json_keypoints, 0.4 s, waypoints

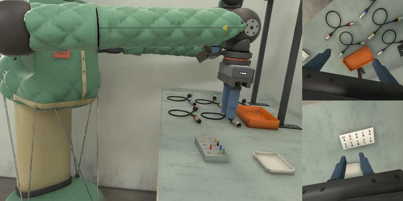R 865 73 126, -1 0 -100, -78 63 0, 34. L 619 400 256, 0 0 -100, 0 100 0, 110. Camera 1233 -548 311, -70 67 -24, 67 74 8
{"right": {"points": [865.4, 73.3, 246.3, 885.8, 56.1, 126.2, 843.6, 90.4, 126.4]}, "left": {"points": [618.8, 400.6, 376.0, 618.5, 465.4, 255.9, 618.6, 335.4, 256.1]}}

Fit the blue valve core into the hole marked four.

{"right": {"points": [866.8, 73.6, 257.3, 900.9, 44.8, 137.0, 830.8, 101.8, 137.5]}, "left": {"points": [619.5, 400.3, 376.2, 619.4, 465.2, 256.2, 619.4, 335.2, 256.3]}}
